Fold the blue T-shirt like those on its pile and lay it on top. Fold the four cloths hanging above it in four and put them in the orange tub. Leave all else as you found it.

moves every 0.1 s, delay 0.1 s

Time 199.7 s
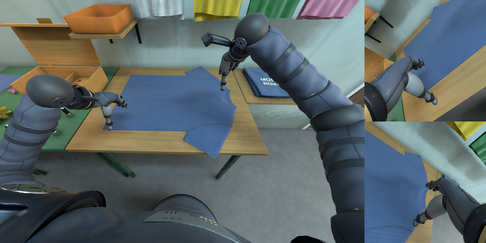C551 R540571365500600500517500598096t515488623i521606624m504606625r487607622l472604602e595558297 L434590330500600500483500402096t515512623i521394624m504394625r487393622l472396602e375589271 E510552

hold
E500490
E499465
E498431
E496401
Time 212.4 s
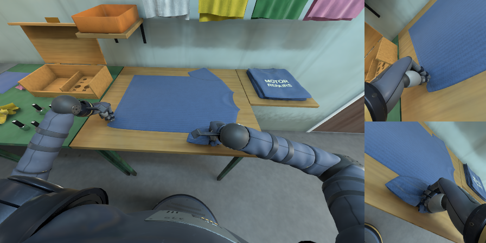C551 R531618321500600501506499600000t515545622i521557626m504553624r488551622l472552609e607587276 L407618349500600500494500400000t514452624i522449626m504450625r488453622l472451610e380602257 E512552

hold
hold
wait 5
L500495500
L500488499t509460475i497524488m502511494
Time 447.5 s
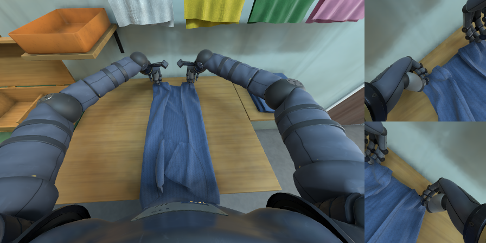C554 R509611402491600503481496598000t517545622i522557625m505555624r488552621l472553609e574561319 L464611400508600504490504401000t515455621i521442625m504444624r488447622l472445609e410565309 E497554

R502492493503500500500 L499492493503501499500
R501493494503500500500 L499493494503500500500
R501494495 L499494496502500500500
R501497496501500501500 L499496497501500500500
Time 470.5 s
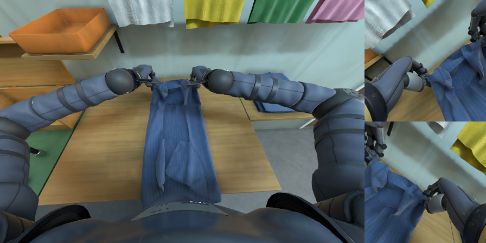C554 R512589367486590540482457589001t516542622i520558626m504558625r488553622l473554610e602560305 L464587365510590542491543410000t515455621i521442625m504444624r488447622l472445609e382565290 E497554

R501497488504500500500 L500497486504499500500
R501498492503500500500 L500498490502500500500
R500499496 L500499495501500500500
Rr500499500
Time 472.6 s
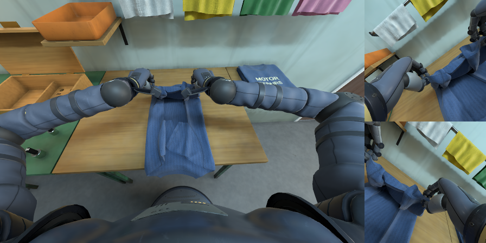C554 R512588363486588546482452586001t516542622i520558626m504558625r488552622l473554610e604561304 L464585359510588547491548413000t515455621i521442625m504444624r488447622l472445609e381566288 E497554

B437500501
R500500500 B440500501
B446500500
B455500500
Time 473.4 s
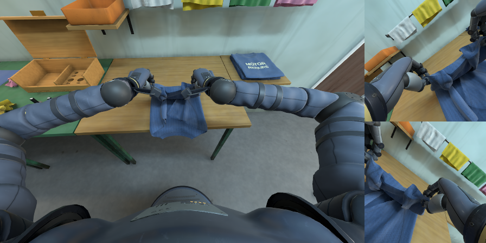C554 R512587363486588546482452586001t516542622i520558626m504558625r488552622l473554610e603561305 L464585360510588547491548413000t515455621i521442625m504444624r488447622l472445609e381566289 E497555

hold
B500500500
hold
hold
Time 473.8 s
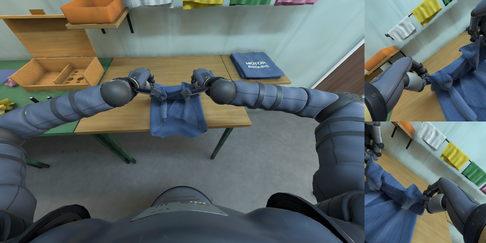C554 R512588363486588546482452586001t516542622i520558626m504558625r488552622l473554610e604561304 L464585359510588547491548412000t515455621i521442625m504444624r488447622l472445609e381566288 E497554

hold
hold
hold
hold
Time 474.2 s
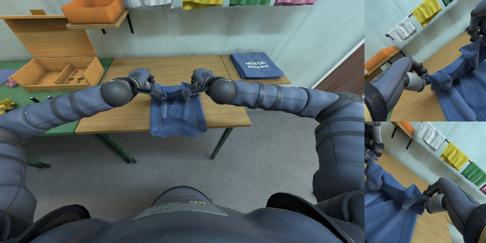C554 R512588363486588546482452586001t516542622i520558626m504558625r488552622l473554610e604561304 L464585359510588547491548413000t515455621i521442625m504444624r488447622l472445609e381566288 E497554

hold
hold
hold
R500503497501500500500 L500503497501500500500
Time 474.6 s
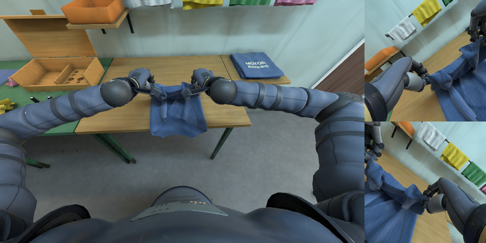C554 R512588363486588546482452586001t516542622i520558626m504558625r488552622l473554610e604561304 L464585359510588547491548413000t515455621i521442625m504444624r488447622l472445609e381566288 E497554

R501506493503500501500 L500507493503500500500
R501510490505500501500 L501511489505500500500
R501512488506500501500 L501513487506500500500
R501514487506500501500 L501515486506500500500
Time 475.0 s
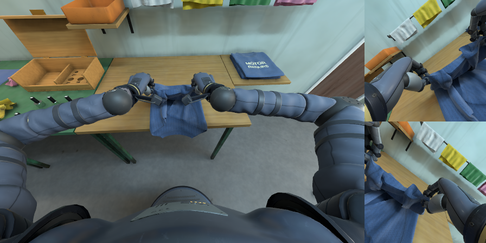C554 R512591360485585551483447583001t516542622i520558626m504558625r488552622l473554610e604564303 L464588356510585552491552415000t515455621i521442625m504444624r488447622l472445609e380568286 E497554

R502514487506501501500 L501515486506499499500
R501514486506500501500 L501515486507499499500
R501514486506500501500 L501515485507500500500
R501514486507500501500 L501515485506500500500
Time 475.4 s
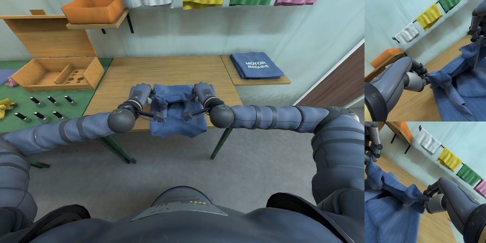C554 R513596354484580558484440578001t516543622i520558626m504558625r488552622l473554610e606571300 L465595351510580560492561421000t515455621i521442625m504444624r488447622l472445609e379575282 E497554

R501514486507500501500e501513493 L501514486506500500500
R501514487506501501500e501512494 L501515486507500500500e500512491
R501514487506501501500e500513493 L501515485507499500500e499512492
R501514486507500501500 L501515485506499499500
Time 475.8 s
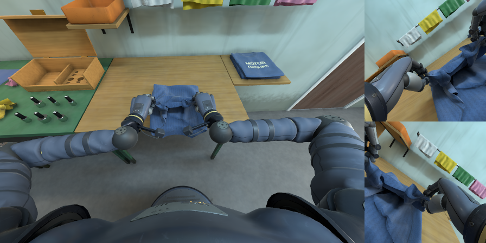C554 R513602349483573566486432572001t516543622i520558626m504558625r488552622l473554610e606577297 L465601345510573567492568427000t515455621i521442625m504444624r488447622l472445609e379581277 E497554

R501513486507500501500 L502514486507500499500
R502513487507501501500 L501514486507500500500
R501514487507501501500 L501515485507499500500
R501514486507500501500 L501515485507499500500
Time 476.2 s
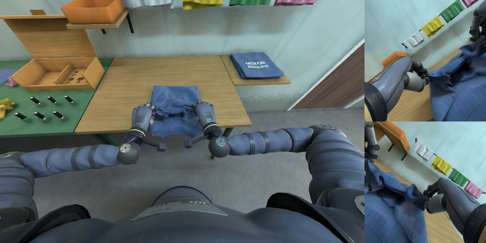C554 R514608343483565574487424563001t516543622i520558626m504558625r488552622l473554610e606585292 L465608338510565576494576435000t515455621i521442625m504444624r488447622l472445609e379588271 E497554

R501514486506500501500 L501514485507500500500
R501513486507501501500 L501514486507500500500
R501513486507501501500e497511495 L501515485507499500500
R501513486507500501500 L501515485507499500500
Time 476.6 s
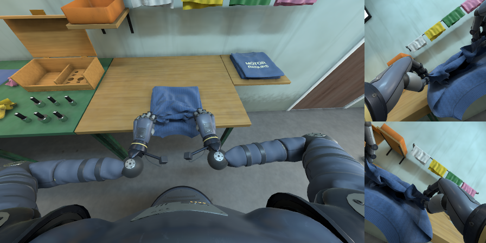C554 R514614337482556581489417555001t516543622i520558626m504558625r488552622l473554610e605591289 L466613332509556582494583444000t515455621i521442625m504444624r488447622l472445609e380594267 E497554

R501513487507500501500 L501514486507499499500
R501512487506501501500 L501513487506500499500
R501511489506501501500 L501511488506500500500e504507497
R501508492505500501500 L501508491505500500500
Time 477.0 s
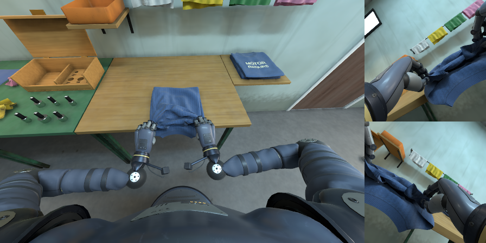C554 R515618332482549585490413548000t516543622i520558626m504558625r488552622l473554610e604595286 L466618327509549587495587451000t515455621i521442625m504444624r488447622l472445609e382598264 E497554

R501505494503500500500 L501505495
L501503497501500500500
R500501499
hold
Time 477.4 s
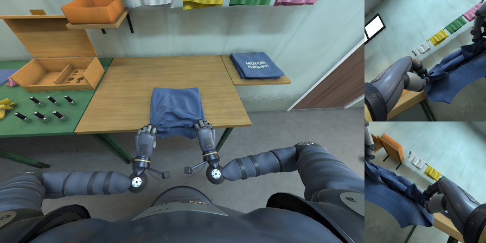C554 R515620330482545587491411544000t516543622i520558626m504558625r488552622l473554610e603597285 L467620324509545589495589455000t515455621i521442625m504444624r488447622l472445609e383599263 E497554

hold
hold
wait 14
R501498498 L499498498
R501497497 L498497497
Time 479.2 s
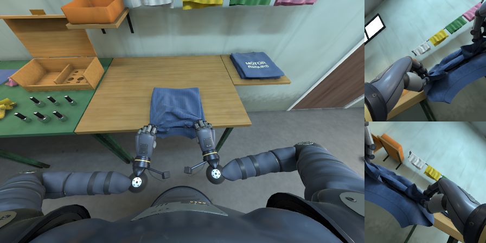C554 R515620330482546587491411545000t516543622i520558626m504558625r488552622l473554610e603597285 L466620324509546589495589455000t515455621i521442625m504444624r488447622l472445609e383599263 E497554

R502495495501500500500 L498495495501500500500
R503494494 L498494493
R504495493501500501500 L498495491501499500500
R503496492501500501500 L498496490501499500500
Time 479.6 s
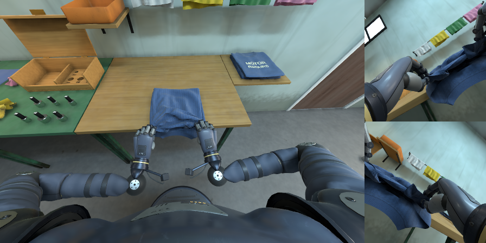C554 R516618328482545588491411544000t516543622i520558626m504558625r488552622l473554610e604597284 L466618322509545589495589456000t515455621i521442625m504444624r488447622l472445609e382599262 E497554

R502498491502500500500 L498498490502500500500
R502501491502500500500 L498501490
R502504491e500501499 L499504490501500500500
R502504492501500501500 L500504490501500500500
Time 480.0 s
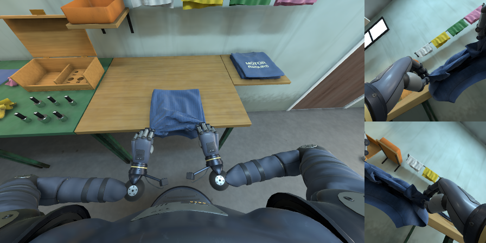C554 R517618324482543589491410542000t516543622i520558626m504558625r488552622l473554610e605597282 L465617318509543590496590457000t515455621i521442625m504444624r488447622l472445609e381599260 E497554

R501504494 L500505492
R501505495501500500500 L500505494501500499500
R501504496 L500504495
R501503497 L500503497501500500500
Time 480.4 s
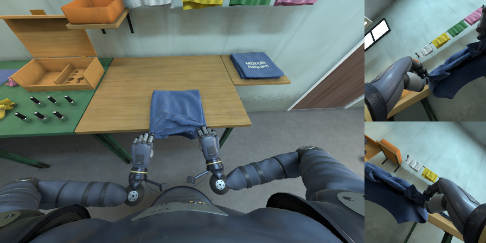C554 R518619322482541589492409541000t516543622i520558626m504558625r488552622l473554610e605598282 L465620314509541591496591459000t515455621i521442625m504444624r488447622l472445609e381600258 E497554

R500502499
hold
L500500499
hold
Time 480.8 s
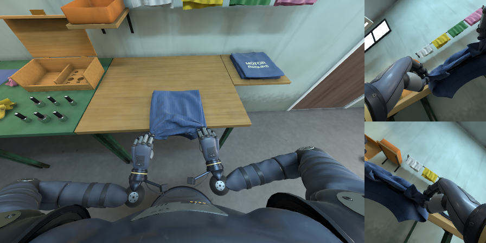C554 R518620321482541589492409541000t516543622i520558626m504558625r488552622l473554610e605599281 L465620314509541591496591459000t515455621i521442625m504444624r488447622l472445609e382601258 E497554

hold
hold
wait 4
R500502500501500500500 L499502500
R500504500502500500500 L499505501501500500500
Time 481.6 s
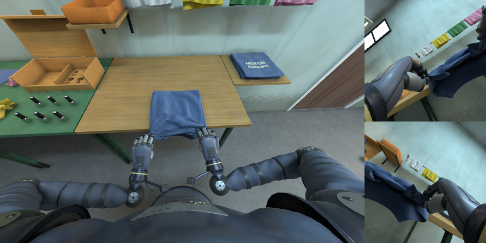C554 R518620321482541589492409540000t516543622i520558626m504558625r488552622l473554610e605599281 L465620314509541591496591459000t515455621i521442625m504444624r488447622l472445609e382601257 E497554

R500506500503500501500 L500508502503500500500
R500508500503500501500t501512496i500489496 L500510502503500500500
R500507501t501509497i500490496m501496498 L500508501502500500500i500510497
R501505501502500500500t501508498i500491497m501497499 L500506501502500500500t502491497
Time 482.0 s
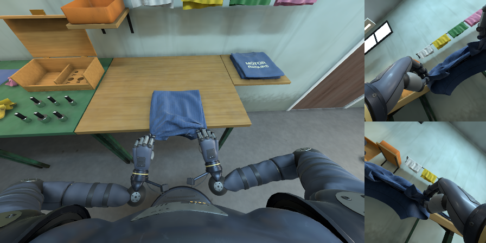C554 R517623321481538591493407537001t516543622i521558626m504558625r488552622l473554610e604600281 L465624315509538592496593462000t515455621i521442625m504444624r488447622l472445609e383602257 E497554

Rt500504499i500493498m500498499r500502500l500502500 Lt501495499i500508498m500502499r500498500l500499500
R500501500t500496501i500499499m500501500r500506500l500506500 Lt500505501i499501499m500497500r500494500l500494500
Rt499490502i500503500m500503500r500508500l501506499 Lt499512503i499497500m500495501r500491500l500492500
Rt499490501m500503500r500508500l500506500 Lt500512502i500496500m500495501l500493500
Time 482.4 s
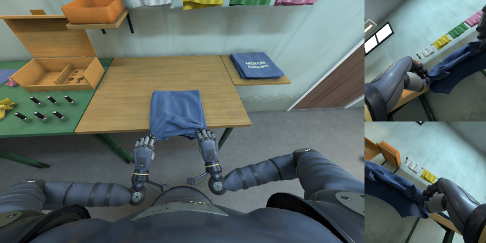C554 R518624322481536591493407535005t516538624i521558625m504559625r488558622l473559609e603601281 L465625315509536593496593464003t515460623i521442625m504442624r488442622l472440609e383603258 E497554

Rt499492501i500504500l500505500 Lt500509502
Rt500497500i500501500 Lt500503500l501498500
Lt500501500
Rt500498500i500502500m500503500r500502500l500503500 Lt500502500i500498500m500497500r500497500l500497500
Rt500498500l500503500
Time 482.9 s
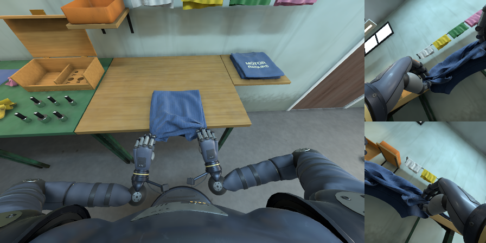C554 R518624322481536591493407535015t515532624i521562626m504562625r488562622l473564609e603601281 L465625315509536593496593464014t515468624i521438625m504439625r488438622l473436609e383603258 E497554

Rm500502500 Lr500498500l500498500
Lt500501500
Rt500497500i500503500m500503500r500503500l500503500 Lt500503500i500497500m500497500r500497500l500497500
hold
Rm500502500 Lm500498500r500498500
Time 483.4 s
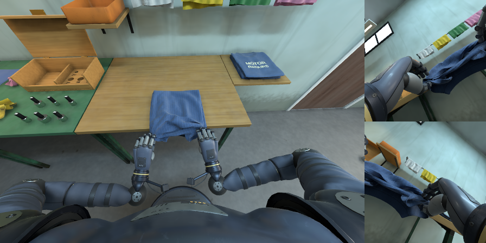C554 R518624322481536591493407535022t515528624i521565625m504566625r488566622l473568609e603601281 L465625315509536593496593464021t515471624i521435625m504435625r488434622l472432609e383603258 E497554

hold
Rt500498500i500502500m500502500r500502500l500502500 Lt500503500i500498500m500498500r500498500l500498500
hold
Lt500502500
hold
Rt500499500i500501500m500501500r500501500l500501500 Lt500501500i500499500m500499500r500499500l500499500
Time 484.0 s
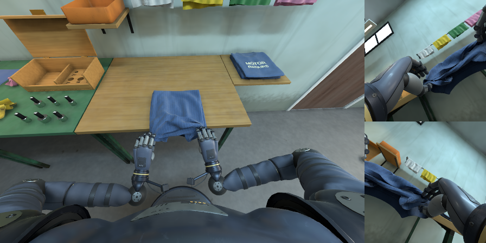C554 R518624322481536591493407535029t514525624i521569625m504569625r488569622l473571609e603601281 L465625315509536593496593464029t515475624i521431625m504431625r488430622l472429609e383603258 E497554

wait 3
B499500500
B490500500
B475500500
B462500500
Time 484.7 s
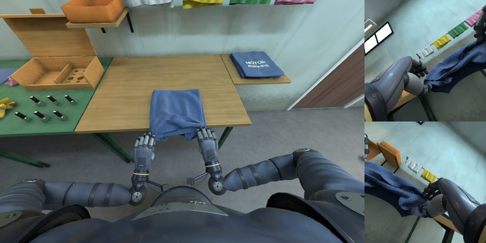C554 R518624321481537591493407536029t514525624i521569625m504569625r487570622l473571609e603600279 L465625314509537592496593463029t515475624i521431625m504431625r488430622l472429609e383602256 E497554

B457500500
B462500500
B476500500
hold
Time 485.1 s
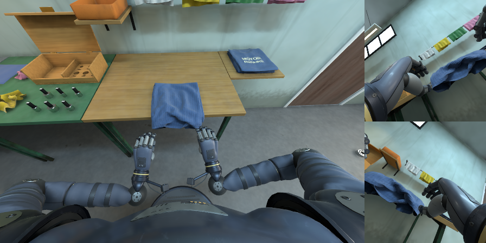C554 R518624322481536591493407535029t514525624i521569625m504569625r487570622l473571609e603601282 L465624315509536593496593464029t515475624i521431625m504431625r488430622l472429609e383603259 E497555

hold
hold
hold
hold
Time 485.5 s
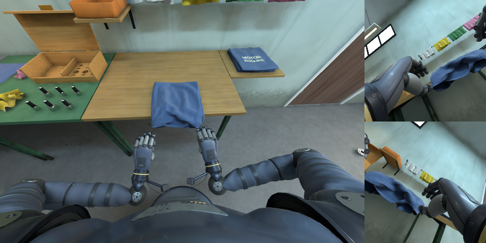C554 R518624322481536591493407535029t514525624i521569625m504569625r487570622l473571609e603601280 L465625315509536593496593464029t515475624i521431625m504431625r488430622l472429609e383603257 E497554

hold
hold
hold
hold
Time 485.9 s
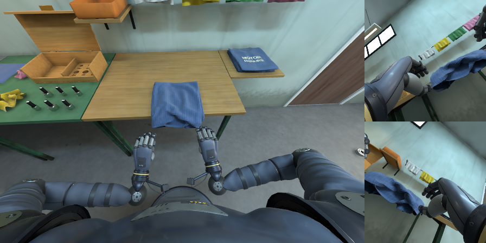C554 R518624322481536591493407535029t514525624i521569625m504569625r487570622l473571609e603601280 L465625315509537593496593464029t515475624i521431625m504431625r488430622l472429609e383603257 E497554

hold
hold
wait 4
R500501500501500500500t501498500i500502500m500501500r500502500l500502500 L500501500501500500500t500502500i500498500m500499500r500499500l500498500
R500502500t501496500i500504500m500504500r500504500l500504500 Lt500504500i500496500m500496500r500496500l500496500
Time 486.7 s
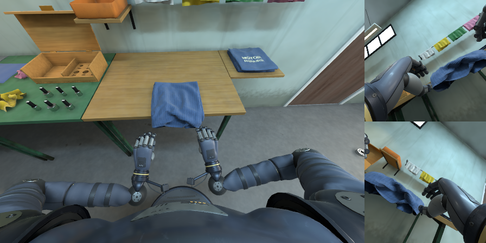C554 R518624322481536591493407535029t514525624i521569625m504569625r487570622l473571609e603601281 L465625315509536593496593464029t515475624i521431625m504431625r488430622l472429609e383603258 E497554

R501503500502501501500l500504500 L500502500502499500500
R501503500503501501500t500497500i500503500m500503500r500503500l500503500 L501503500503499500500t500504500i500497500m500496500r500496500l500497500
R501503500503501500500t500496500i500504500m500503500r500504500l500504500 L501504501504499499500t500504500i500496500m500496500r500497500l500496500
R501503501503501500500m500503500 L500503501503499499500r500497500
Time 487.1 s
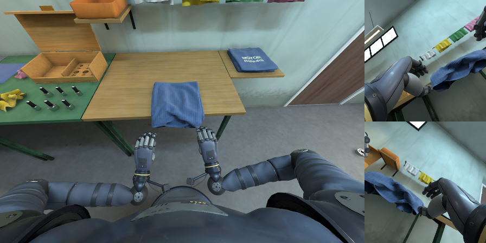C554 R518625322482532593494405532039t515520624i521574625m504574625r487575622l472577609e602602280 L465626315508532594497595468039t514480624i521426625m504426625r488425622l472424609e385604258 E497554

R501504501503501501500t500495500i500505500m500505500r500504500l500504500 L500503501503499500500t501504500i500495500m500496500r500496500l501495500
R501503501503501501500i500503500m500503500 L500503501503500500500t501504500
R501503502503501500500t500495500i500505500m500505500r500505500l500505500 L500503502503500500500t500505500i500495500m500495500r500495500l500496500
R500503502503500500500i500503500m500503500r500503500l500503500 L500503502503499500500m500497500
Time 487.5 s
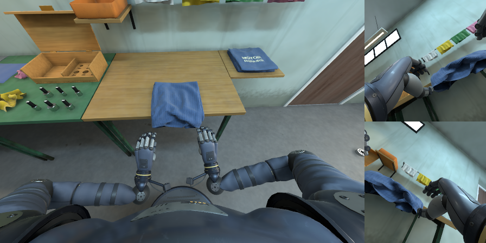C554 R518626322483528595495404527048t515515624i521579626m504579625r487579622l472581609e601603280 L465627316508528596497596472049t515485624i522421625m504421625r488421622l473418609e386606258 E497554

R500503502503500501500t500495500i500505500m500505500r500505500l500505500 L500503503t500505500i499495500m500495500r500495500l500497500
R501503502502501501500i500503500m500503500l500503500 L501503503502499500500i499497500m500497500l500497500
R501503502502501500500t500495500i499505500m500505500r500505500l500505500 L501502503503499500500t500505500i500495500m500495500r500495500l501498501
R501503502502501500500m500503500l500503500 L500502503i500497500m500497500r500497500l500496500
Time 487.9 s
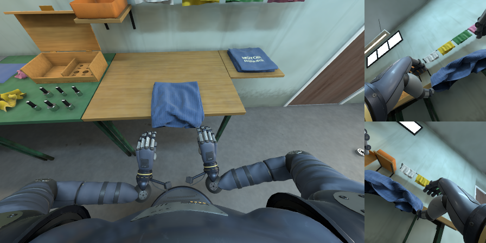C554 R519627323484524596496403524057t515511624i521583626m504583625r487583622l472586609e600604280 L465628317506525597498597476058t515489624i521417625m504417625r487416622l472415609e388607258 E497554

R500503503t500494500i500505500m500505500r500505500l501502500 L499503504502500499500t500505500i500495500m500495500r500495500l501497500
R500503504502500500500t500496500l500502499 L500503504502500499500i500497500m500497500l500496499
R500503504502500501500t500495500i500505500m500505500r500505500l500505498 L500502504502499500500t500505500i500495500m500495500r500495500l500495498
R501502503502501501500m500504500 L500502504i500497500
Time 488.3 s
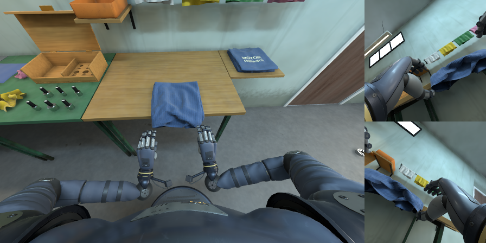C554 R519629325484522596496402521068t515505624i521588626m504588625r487589622l473589609e599605280 L465629319506522597499598478067t515494624i521412625m504412625r487411622l473410609e389608259 E497554

R501502503t500495500i500505500m500505500r500505499l500507497e499503497 L500502505501500500500t500506500i500495500m500495500r500495500l500495498
R500502504501500500500t500496500m500504500 L500502505502500500500t500504500l500499500
R500503505501500500500t500494500i500505500m500505500r500505500l499507497 L500502505t500505500i500495500m500495500r500495500l500498499
R500502505501500500500i500504500m500504500r500504500 L500503506501500500500t500504500m500496500l500497499
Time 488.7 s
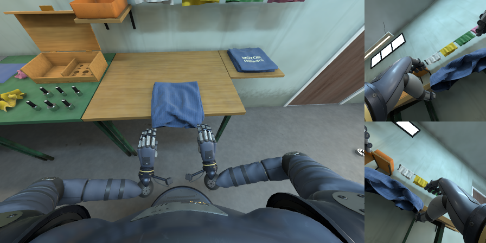C554 R519630327485519597497402519080t515499624i521594626m504594626r487595621l473593608e597606280 L465630321505519598499598481080t515501624i521406626m504406625r487405622l473406607e391609260 E497554

R501502505501500500500t500495500i500505500m500505500r500505500l499507497 L500503506t500505500i500495500m500495500r500495500l500495498
R501502505501501500500t500496500i500504500m500504500r500505500l499506497 L500502506501500500500m500496500l500495498
R500502505501501500500t500496500i500504500m500505500r500505500l499506497 L500501507501499500500t500504500i500495500m500495500r500495500l500496498
R500502506t500496500i500504500m500504500r500504500l500505497 L500501507t500504500m500496500r500496500l500497498
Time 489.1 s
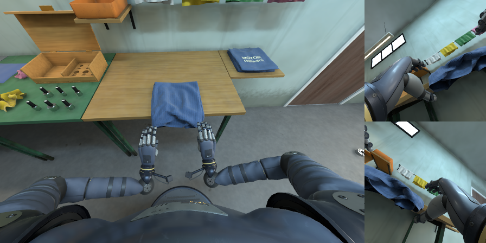C554 R519631329485518597497402518091t515494624i521600626m504599626r487600622l472598606e597606280 L465631323505518598499598482090t515506624i521401625m504401626r487401622l472401605e391609261 E497554

R500502507t501496499i500503499m500505500r500504500l500505497 L500502507t500504499i500496499m500495500r500495500l500496498
R500502507t501496499i500503499m500504500r500504500l499505497 L499502508t501504499i500497499m500496500r500496500
R500501509 L499502511m500497500l499496498
R500501512501500500500 L499502514
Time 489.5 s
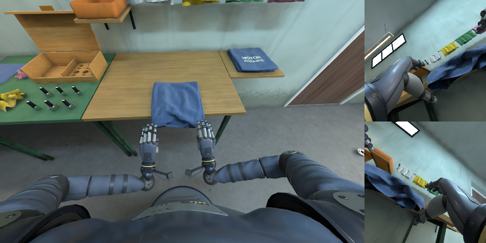C554 R519632332485518597497402518096t515489623i521603625m504605626r487606622l473600605e596606281 L465631327505517598499598483096t515511623i521397625m504395626r487395622l472397603e392609262 E497554

R500502515 L499502518e504498510
R500502518m500501500r500501500 L499501521m500499500r500499500
R500501520 L499500522
R499500520 L499501521500500500500
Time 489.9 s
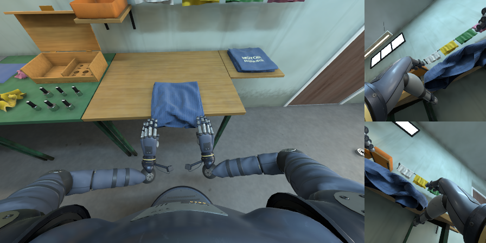C554 R519632340485517597497401517096t515488623i521605624m503606626r487607622l472601604e595606283 L464632336505518598499598483096t515512623i521395625m504394626r487393622l472396602e394608266 E497554

R499500519 L499500521
R499500519e495496509 L499500521
R499500518 L499500519
R499500516 L499500517
